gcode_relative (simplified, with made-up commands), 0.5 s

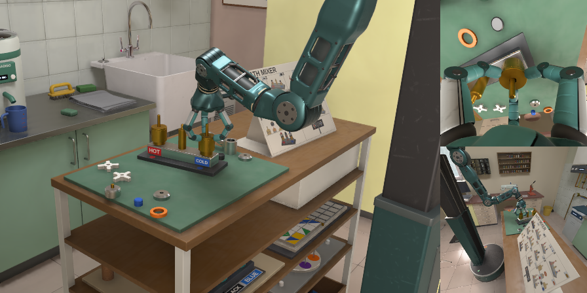R 506 -8 100, 0 0 -100, -79 61 0, 41, tips 0 -31 137, 25 14 135, -23 13 136. Base. Camera -417 900 568, 65 -68 -35, -71 -70 4

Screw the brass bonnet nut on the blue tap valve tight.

G91 G1 X0.3 Y0.1 Z0.3 A0.3 B-0.1 C-51.1 S26.1
M100 (thumb) 0.0 -1.9 1.1
M100 (index) 3.2 1.8 2.6
M100 (middle) -3.2 1.5 2.0
